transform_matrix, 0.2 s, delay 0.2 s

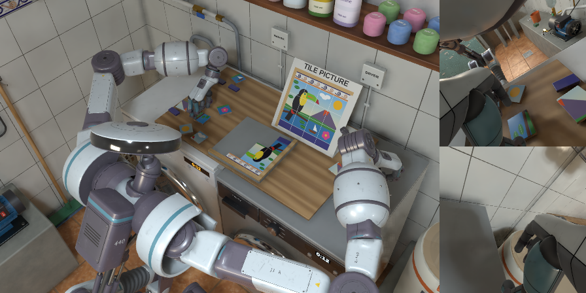R 703 -503 150, 1 -1 -100, 76 -65 1, 37, tips 23 18 142, 23 97 143, 9 54 93. L 647 288 62, -2 0 -100, 100 7 -2, 42, tips 22 -15 149, 21 -101 149, 9 -55 93. Base. Camera -248 -791 1314, 46 51 -73, 68 -73 -8
right matrix: 0.646 0.763 0.007 0.703 0.763 -0.646 -0.010 -0.503 -0.004 0.012 -1.000 0.150; gripper: 0.037; thumb: 0.023 0.018 0.142; index: 0.023 0.097 0.143; middle: 0.009 0.054 0.093
left matrix: -0.070 0.997 -0.019 0.647 0.998 0.070 0.000 0.288 0.001 -0.019 -1.000 0.062; gripper: 0.042; thumb: 0.022 -0.015 0.149; index: 0.021 -0.101 0.149; middle: 0.009 -0.055 0.093
base: 0.000 0.000 0.000

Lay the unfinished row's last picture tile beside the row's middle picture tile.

right matrix: 0.646 0.763 0.006 0.704 0.763 -0.646 -0.011 -0.502 -0.004 0.011 -1.000 0.149; middle: 0.009 0.054 0.092
left matrix: -0.066 0.998 -0.014 0.647 0.998 0.066 0.009 0.288 0.010 -0.014 -1.000 0.058; thumb: 0.021 -0.015 0.149; index: 0.022 -0.100 0.149
